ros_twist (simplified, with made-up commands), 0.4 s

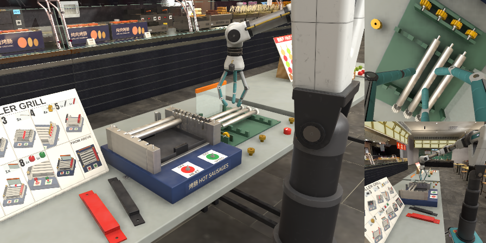R 481 -517 892, 0 0 -100, 99 -14 0, 44, tips 0 -29 200, 25 14 199, -25 14 200. Base. Camera -140 641 1326, 57 -73 -37, -80 -61 -2

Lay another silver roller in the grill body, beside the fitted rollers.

twist: {linear: {x: -0.008, y: -0.036, z: -0.134}, angular: {x: 0.00, y: -0.01, z: 0.00}}
gripper: {position: 0.044}
thumb: {thumb_x: 0.000, thumb_y: 0.000, thumb_z: 0.000}
index: {index_x: 0.000, index_y: 0.000, index_z: 0.000}
middle: {middle_x: 0.000, middle_y: 0.000, middle_z: 0.000}
cmd_vel: {linear: {x: 0.000, y: 0.000}, angular: {z: 0.000}}
